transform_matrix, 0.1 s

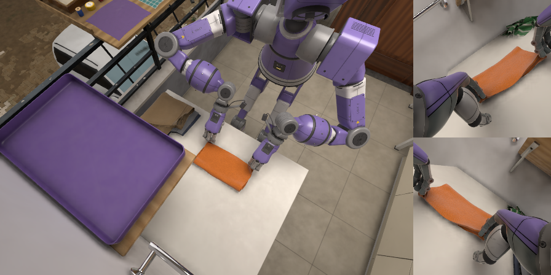R 406 -92 845, 5 4 -100, 100 3 5, 36, tips 15 21 125, 21 72 125, 4 72 125, -13 73 121. L 410 115 845, 5 -4 -100, -100 6 -5, 37, tips 15 -21 125, 21 -73 125, 4 -73 125, -13 -73 121. Base. Camera 761 106 1739, -33 -23 -92, -55 83 -1
right matrix: -0.033 0.998 0.052 0.406 0.999 0.031 0.040 -0.092 0.038 0.053 -0.998 0.845; gripper: 0.036; thumb: 0.015 0.021 0.125; index: 0.021 0.072 0.125; middle: 0.004 0.072 0.125; ring: -0.013 0.073 0.121
left matrix: -0.062 -0.997 0.050 0.410 -0.997 0.060 -0.037 0.115 0.034 -0.053 -0.998 0.845; gripper: 0.037; thumb: 0.015 -0.021 0.125; index: 0.021 -0.073 0.125; middle: 0.004 -0.073 0.125; ring: -0.013 -0.073 0.121
base: 0.000 0.000 0.000

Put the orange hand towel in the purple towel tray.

right matrix: -0.102 0.994 0.030 0.406 0.994 0.101 0.038 -0.097 0.035 0.034 -0.999 0.859; middle: 0.004 0.073 0.126
left matrix: -0.131 -0.991 0.031 0.409 -0.991 0.130 -0.036 0.121 0.032 -0.035 -0.999 0.859; thumb: 0.015 -0.020 0.124; index: 0.021 -0.072 0.125
